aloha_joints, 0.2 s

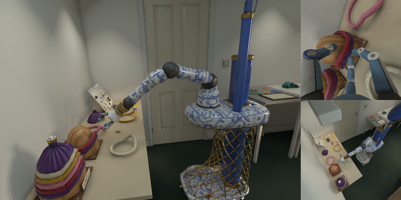R joints -27 65 -34 78 -37 -3 -105, 796 19 144, 74 -20 -64, -63 14 -76, 34, tips 0 -47 147, 12 5 146, -12 7 147. Torso joints 584. Base. Camera 544 1010 610, -7 -95 -30, -99 10 -7
[-0.475, 1.142, -0.587, 1.355, -0.642, -0.044, -1.837, 0.24, 0.000, -0.047, 0.147, 0.012, 0.005, 0.146, -0.012, 0.007, 0.147, 0.584, 0.000, 0.000, 0.000]

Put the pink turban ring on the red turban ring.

[-0.520, 1.221, -0.694, 1.318, -0.544, 0.021, -1.740, 0.23, 0.000, -0.047, 0.147, 0.012, 0.004, 0.146, -0.012, 0.007, 0.147, 0.584, 0.000, 0.000, 0.000]
